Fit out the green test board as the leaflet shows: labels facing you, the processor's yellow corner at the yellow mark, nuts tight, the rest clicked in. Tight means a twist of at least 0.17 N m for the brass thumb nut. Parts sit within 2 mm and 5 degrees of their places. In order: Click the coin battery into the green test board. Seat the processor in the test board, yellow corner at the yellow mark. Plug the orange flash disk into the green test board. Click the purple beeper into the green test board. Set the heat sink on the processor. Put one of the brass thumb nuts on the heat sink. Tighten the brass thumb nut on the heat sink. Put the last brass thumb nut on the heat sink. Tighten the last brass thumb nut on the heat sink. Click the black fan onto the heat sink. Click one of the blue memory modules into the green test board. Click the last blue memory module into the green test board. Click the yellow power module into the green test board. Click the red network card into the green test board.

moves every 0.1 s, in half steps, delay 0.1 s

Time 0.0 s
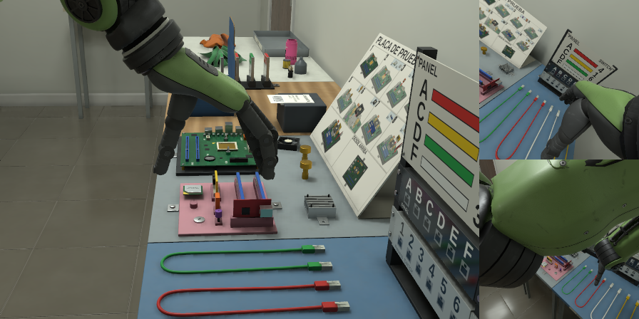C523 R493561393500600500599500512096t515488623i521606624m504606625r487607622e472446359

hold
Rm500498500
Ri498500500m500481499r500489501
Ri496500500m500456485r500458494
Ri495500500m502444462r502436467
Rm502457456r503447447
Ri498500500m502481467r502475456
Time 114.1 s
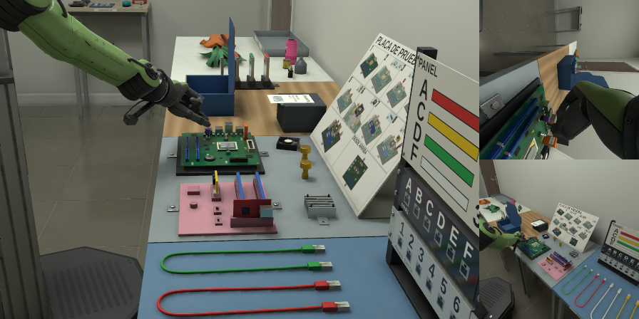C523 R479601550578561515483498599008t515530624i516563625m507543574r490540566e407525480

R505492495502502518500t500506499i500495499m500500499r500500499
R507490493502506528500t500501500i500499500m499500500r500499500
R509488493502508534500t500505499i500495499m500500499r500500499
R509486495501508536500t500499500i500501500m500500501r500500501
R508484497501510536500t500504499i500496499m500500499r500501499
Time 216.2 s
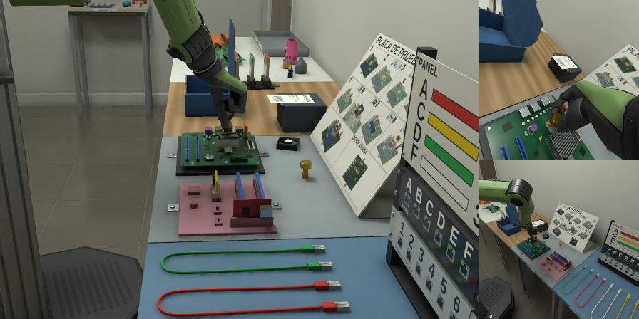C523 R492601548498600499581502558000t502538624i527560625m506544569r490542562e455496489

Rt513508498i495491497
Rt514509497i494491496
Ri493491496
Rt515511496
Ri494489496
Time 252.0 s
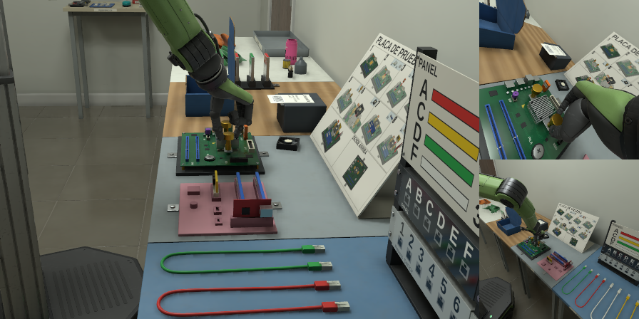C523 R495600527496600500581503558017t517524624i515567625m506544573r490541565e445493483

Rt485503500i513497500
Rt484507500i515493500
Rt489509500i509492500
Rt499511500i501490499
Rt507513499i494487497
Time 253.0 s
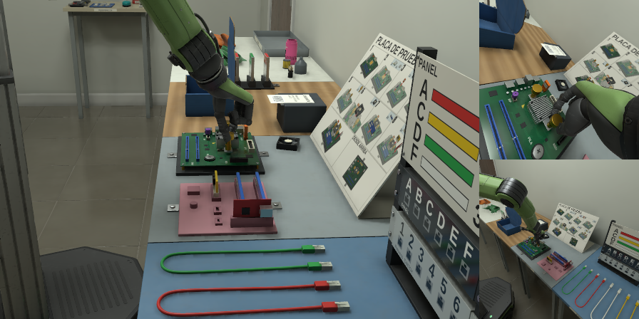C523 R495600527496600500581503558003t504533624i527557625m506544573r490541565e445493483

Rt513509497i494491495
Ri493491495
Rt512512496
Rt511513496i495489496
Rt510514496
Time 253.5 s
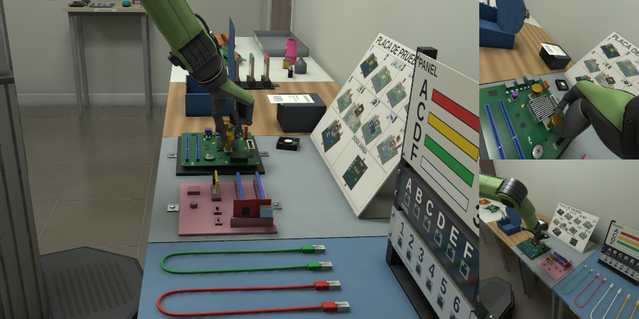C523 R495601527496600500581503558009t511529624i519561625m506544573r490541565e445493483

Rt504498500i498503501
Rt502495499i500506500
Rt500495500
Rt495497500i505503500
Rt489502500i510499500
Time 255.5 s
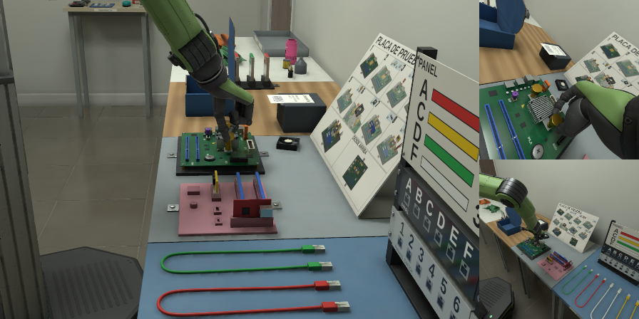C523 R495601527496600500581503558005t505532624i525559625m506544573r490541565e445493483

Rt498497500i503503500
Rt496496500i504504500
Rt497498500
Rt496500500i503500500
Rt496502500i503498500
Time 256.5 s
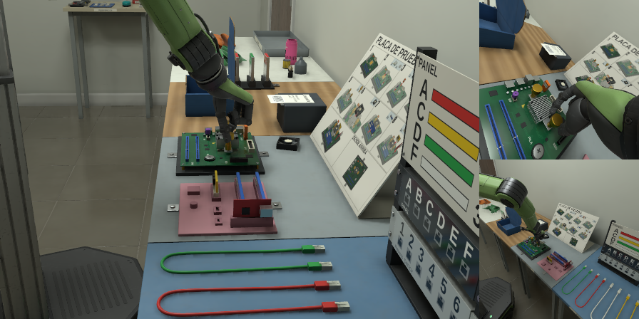C523 R495601527496600500581503558000t501535624i529557625m506544573r490541565e445493483

Rt512507499i495491497
hold
hold
hold
hold
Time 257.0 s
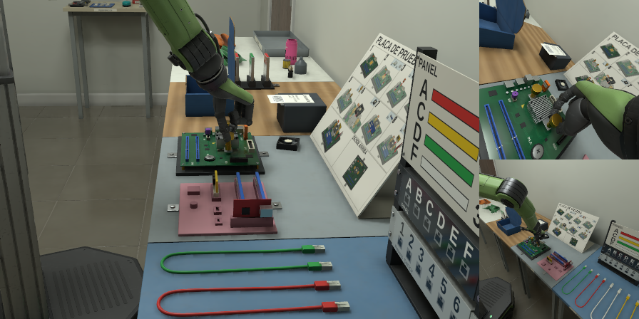C523 R495601527496600500581503558002t503533624i528557625m506544573r490541565e445493483

hold
Ri495491496
hold
hold
Rt504509499i497492497
Rt499502499i502498499
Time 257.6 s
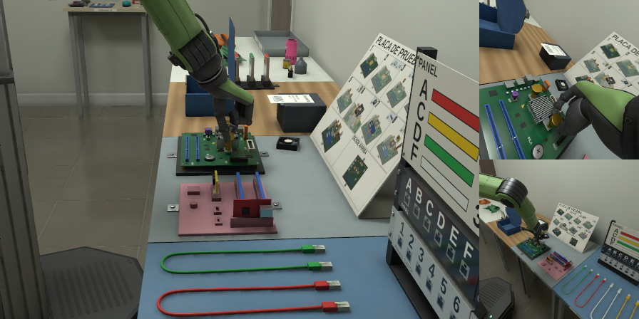C523 R495601527496600500581503558003t504533625i527558625m506544573r490541565e445493483

Rt495498500i505503500
Rt497496500i503504500
Rt502493500i497507500
Rt510492500i490508500
Rt514493500i487506500
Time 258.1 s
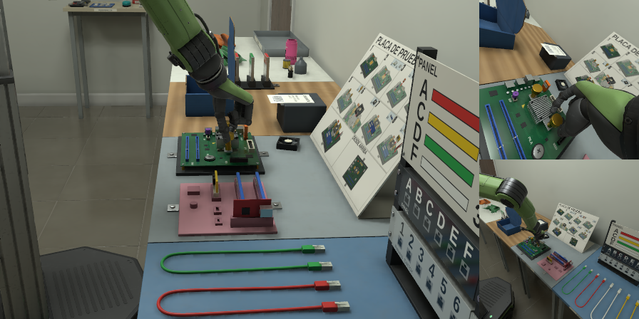C523 R495601527496600500581503558010t502528624i529563625m506544573r490541565e445493483

Rt499501500i501499500
Rt501501500i499501500m500500501
Rt504500500i496503501r500499501
hold
R498500500t506500500i495500500
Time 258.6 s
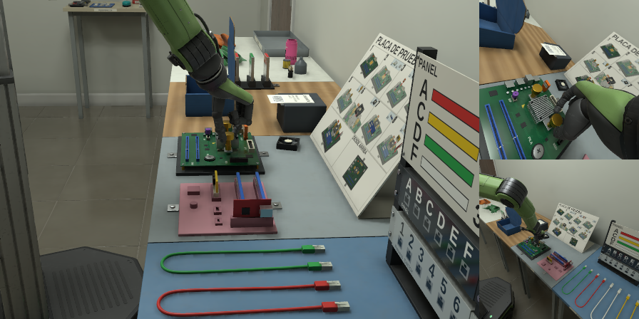C523 R495601527496600500581503558016t511525625i520569626m506544574r490540565e445493483

R496502499i497498499
R494504499
R496502499i499499500
Rt500501500
hold
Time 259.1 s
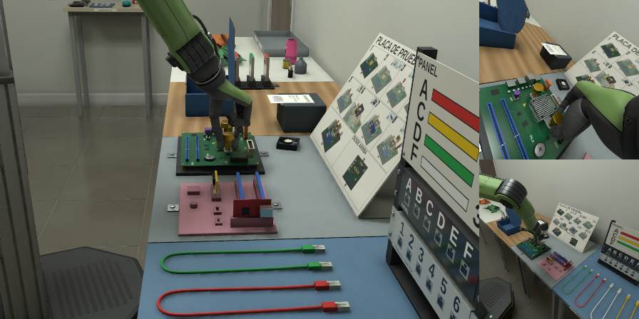C523 R494601527496600500581503558015t515526625i515568626m506544574r490540566e444494482

hold
hold
R500496500
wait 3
Rt500506500i500494500
hold
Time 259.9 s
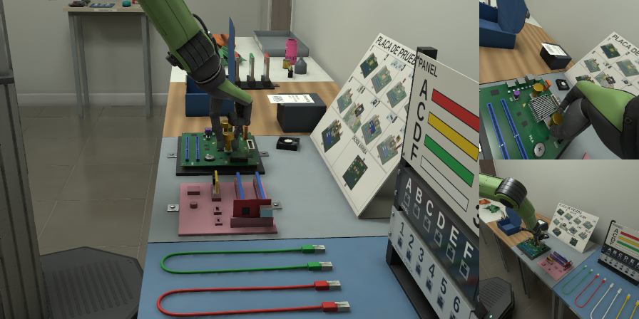C523 R494601527496600500581503558013t515527625i515567626m506544574r490540566e444493482

Rt500506500i500499500
Rt500503499i500495499
Rt501508497i501490497m500500499r500500499
Rt501512496i502485496m500500497r500500497
Rt501514496i502484495
Rt501513496m500500497r500500497
R498498500i502486496m500500497r500500497
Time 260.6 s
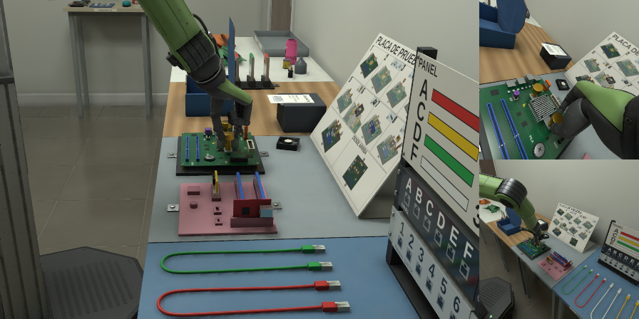C523 R494601527496600500581503558009t515530624i515565626m506544571r490540563e444493482

Rm500500497
Rm500500497r500500497
hold
Rm500500497r500501497
hold
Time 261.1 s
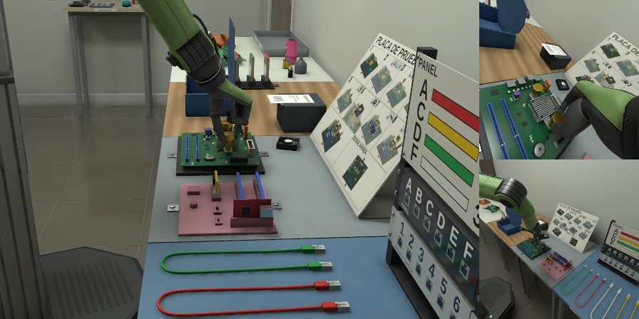C523 R494601527497600500581503558009t515531624i515565626m507544567r490540559e444493482

hold
Rm500500497r500501498
hold
hold
Rm500501499r500502499
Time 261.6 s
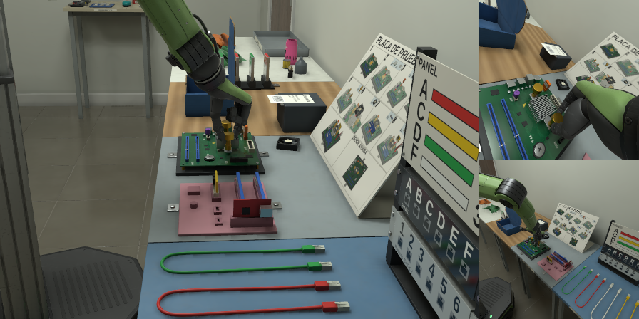C523 R494601527497600500581503558009t515531624i515565626m507545563r490543555e444493482

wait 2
Rt501510497i502490497m500500501r500499501
Rt500498500i500502500m500499502r500499502
Rt499495500i500505500m500499503r500499503
Rt495496500i505503500m500499503
Rt489500500i510500500r500499502
Rt486505500i514495500m500500502r500499502
Rt488507500i512493500m500500502
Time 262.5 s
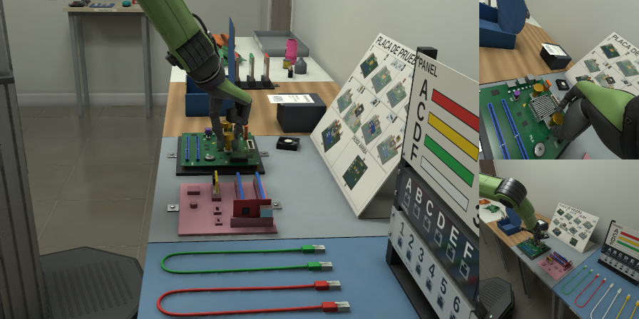C523 R494600527496600500581503558014t508527624i522568626m507544566r490542559e444493482

Rt496509500i505492499
Rt505512499i497489498r500500501
Rt511514498i493486496m500500501
Rt512509499i494490497r500500501
hold
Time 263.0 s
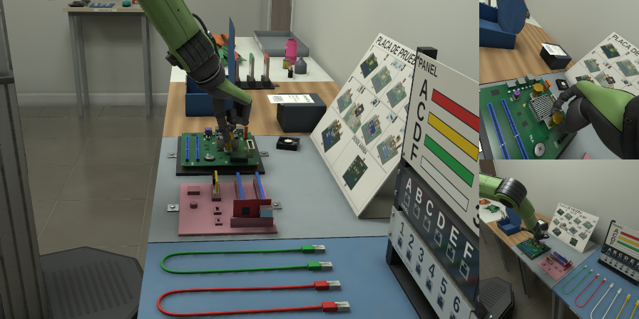C523 R494600527496600500581503558000t502537624i528559625m507544568r490541560e444493482

Rt511508499i494491497
Rt512509497i494490496m500500501
Rt513510497i494490496
Rt513511496i494489496r500500501
Rt512512496i494488496
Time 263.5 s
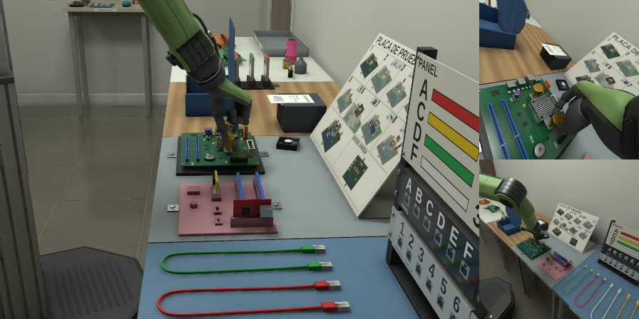C523 R494600527496600500581503558005t507533625i523562626m507544569r490541561e444493482

Rt511514495
Ri497487496
Rt503500499i497501499
Rt502497500i499503500
Rt500496500i500505500
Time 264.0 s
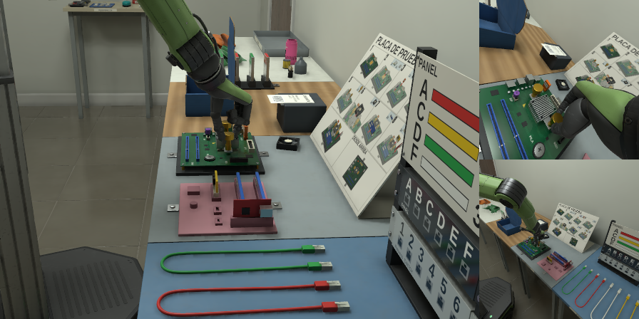C523 R494600527497600500581503558010t515530625i515566626m507544570r490541562e444493482

Rt498497500i503503500
Rt492499500i508500500
Rt487504500i513496500
Rt486507500i513493500
Rt492508499i507492499
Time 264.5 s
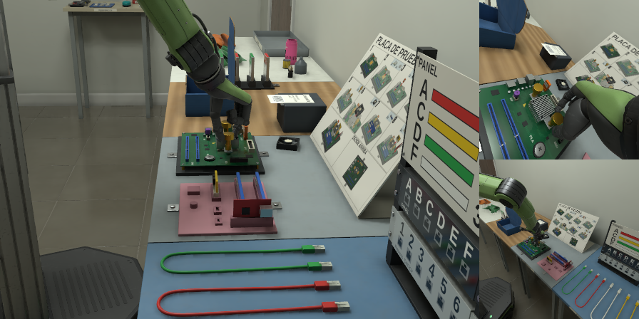C523 R494600527496600500581503558012t505528625i525567626m507544570r490541562e444493482

Rt501511499i499490498
Rt509513498i494487497
Rt510513498i493487496
Rt512508499i495490497
Ri495491497
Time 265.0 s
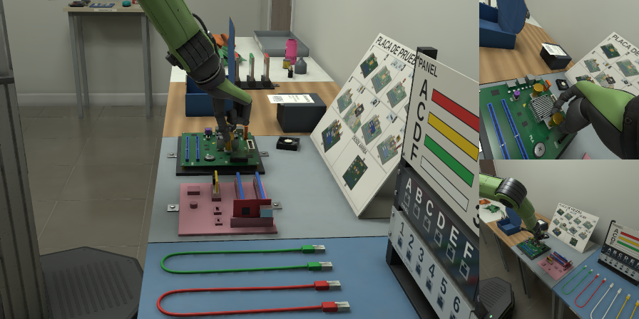C523 R494600527496600500581503558000t502537624i527559626m507544570r490541562e444493482

Rt513508498i495491496
Ri494490496
Rt513511497i494490496
Rt512512496i494489496
Rt512513495i495488496
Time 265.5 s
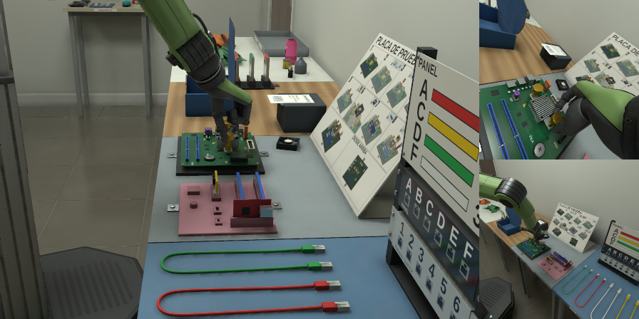C523 R494600527497600500581503558006t508532625i522563626m507544570r490541562e444493482

Ri496487496
Rt508515495
Rt502498500i498502500
Rt500496500i499505500
Rt498496500i501505500
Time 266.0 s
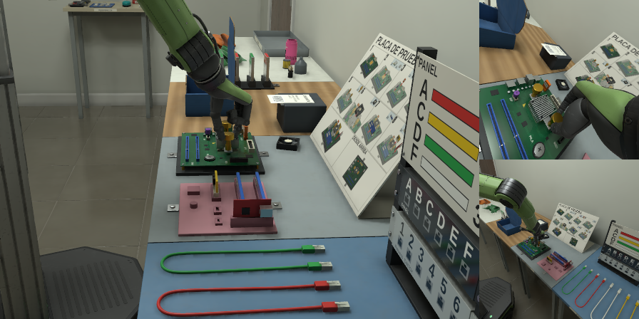C523 R494600527497600500581503558010t515530625i515566626m507544570r490541562e444493482

Rt494498500i506502500
Rt488502500i511498500
Rt486506500i514494500
Rt489508500i510492500
Rt498509499i503491499
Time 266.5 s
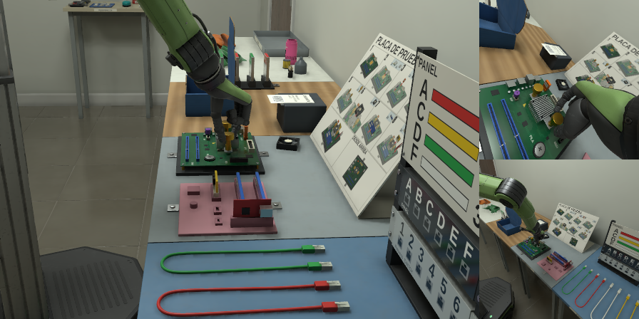C523 R494600527496600500581503558010t502530625i528566626m507544570r490541562e444493482

Rt507512498i496488497
Rt511514498i493486496
Rt512508499i494490497
hold
Rt512508498i494491496
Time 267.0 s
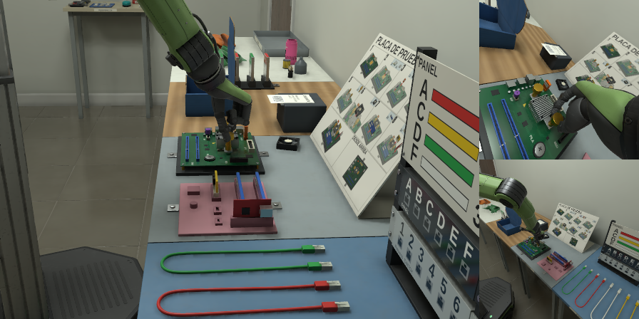C523 R494600527496600500581503558000t503536625i527560626m507544570r490541562e444493482

Rt512509497i494490496
Rt512510497i494490496
Rt512512496i495489496
Rt511513496i495488496
Rt511514495i496487495
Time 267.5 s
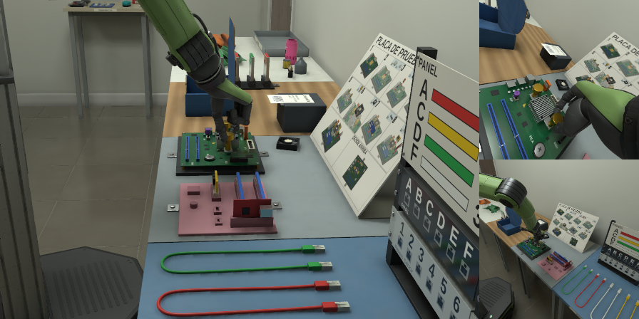C523 R494600527496600500581503558007t509532625i521564626m507544570r490541562e444493482

Ri497486496
Rt503499499i497501499
Rt501496500i498504500
Rt500496500i500505500
Rt497497500i504503500
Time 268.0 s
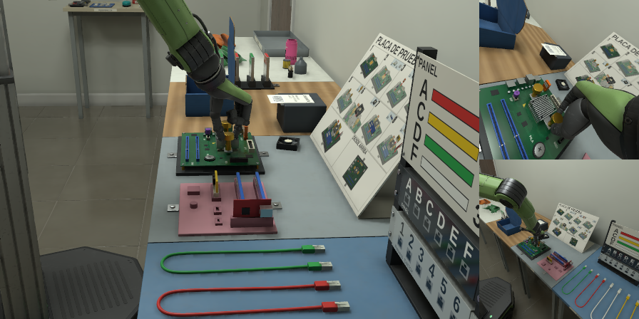C523 R494600527497600500581503558012t515529624i515568626m507544570r490541562e444493482

Rt490500500i509499500
Rt486505500i513495500
Rt486507500i512493500
Rt494509499i506492499
Rt504511499i499489498
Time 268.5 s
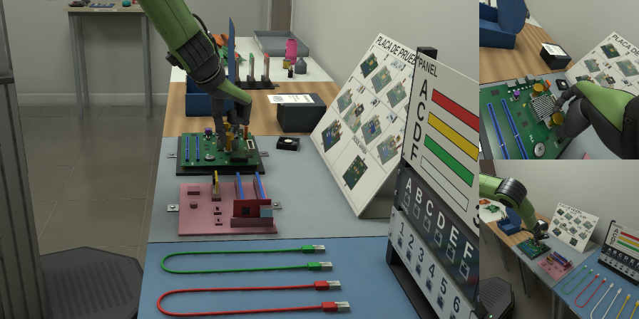C523 R494600527496600500581503558008t499531625i529564626m507544570r490541562e444493482

Rt511514498i494486497
Rt513509499i494489497
hold
R500500500i494491497
Rt512509498i494491496
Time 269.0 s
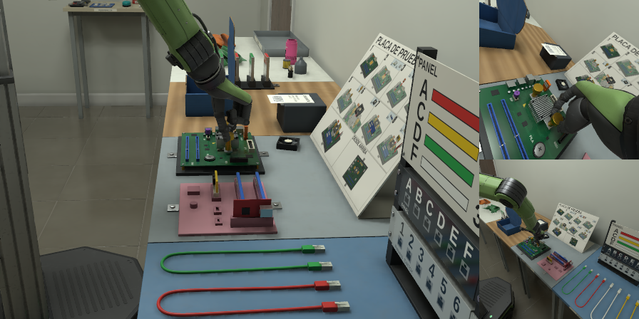C523 R494600527496600500581503558001t503536624i528559626m507544570r490541562e444493482

Rt512510497i493490496
Rt513511496
Rt512512496i494488496
Rt512513495
Ri496487495
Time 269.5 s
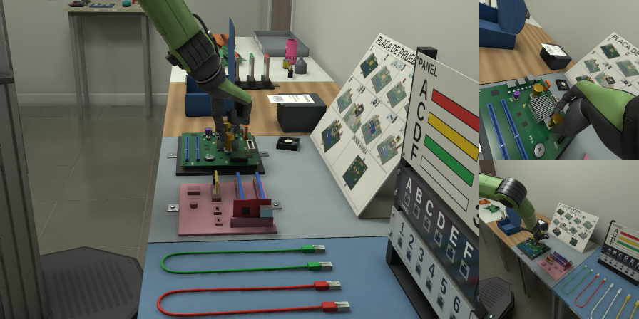C523 R494600527497600500581503558008t510531625i519564626m507544570r490541562e444493482

Rt504500499i497501499
Rt501498500i498503500
Rt500496500i500505500
Rt498497500i502503500
Rt493499500i507501500
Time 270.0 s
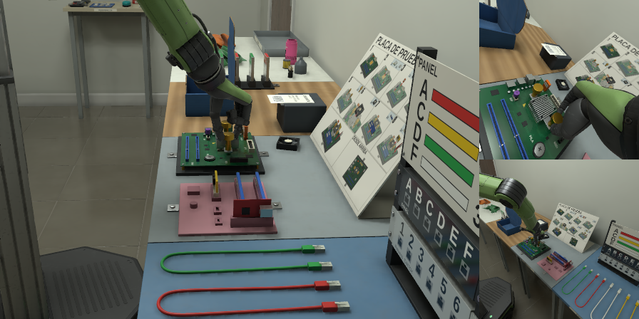C523 R494600527497600500581503558013t515528625i515568626m507544570r490541562e444493482

Rt487503500i512497500
Rt485506500i513494500
Rt491508500i509492500
Rt499510499i501491499
Rt508513498i495487497
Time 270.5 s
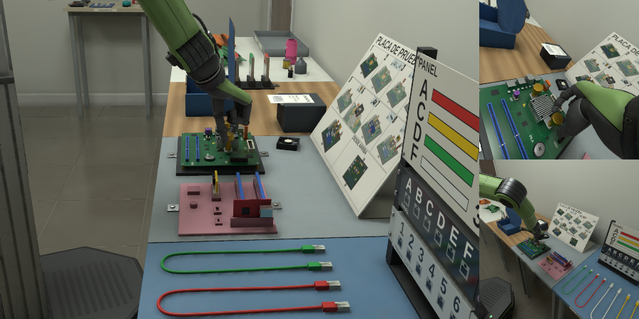C523 R494600527496600500581503558005t499533625i530563626m507544570r490541562e444493482

Rt511514498i493486496
Rt512508499i495490497
Ri495490497
Rt511507498i494491496
Rt511508497
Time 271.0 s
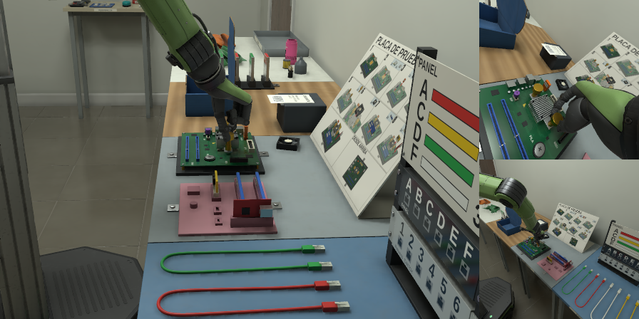C523 R494600527496600500581503558001t504536625i527560626m507544570r490541562e444493482

Rt512510496i493490495
Rt512511496
Rt511513496i494488496
Rt510514496
hold
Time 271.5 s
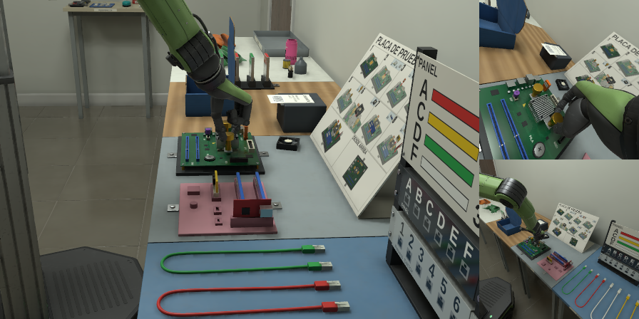C523 R494601527496600500581503558008t512532625i518565626m507544570r490541562e444493482

Rt503498500i498501500
Rt501495500i499504500
Rt500495499
Rt495497499i504502499
Rt489501500i510499500
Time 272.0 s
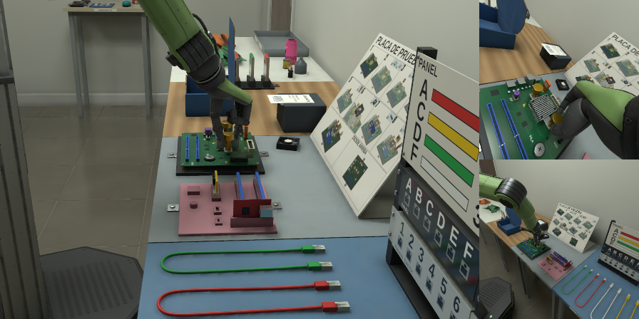C523 R494600527497600500581503558014t515527624i515569626m507544570r490541562e444493482

Rt486506500i514495500
Rt488508500i512494500
Rt496509499i505492499
Rt505512499i497489498
Rt510514498i492486496
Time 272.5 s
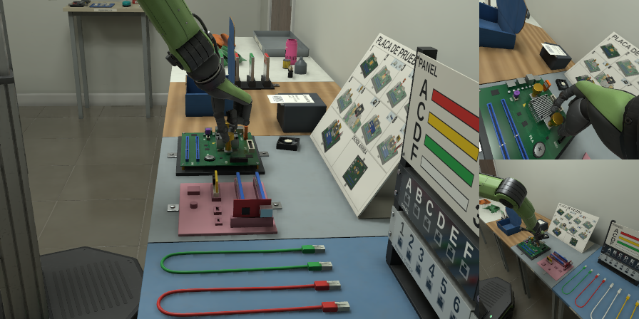C523 R494600527496600500581503558003t500535624i530561625m507544570r490541562e444493482

Rt512509499i494489497
Ri495490497
Rt512508499i495491497
Rt512509498i494490496
Rt512510497i494490496
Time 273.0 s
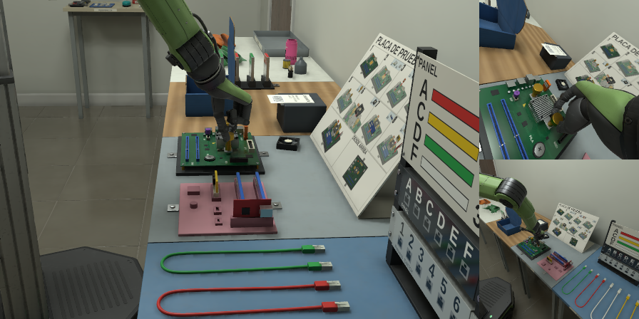C523 R494600527496600500581503558002t504535625i526561626m507544570r490541562e444493482

Rt512511496i494489496
Rt512512496i494488496
Rt511513495
Ri497487496
Rt503500499i497501499
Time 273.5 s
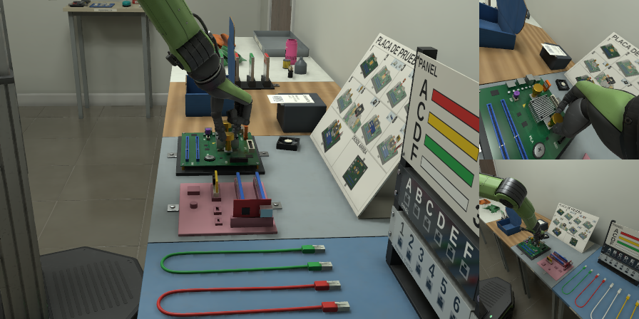C523 R494600527497600500581503558008t513531625i517564626m507544570r490541562e444493482

Rt502497500i499504500
Rt501496500i500505500
Rt498497500i503503500
Rt492499500i508500500
Rt486504500i512496500
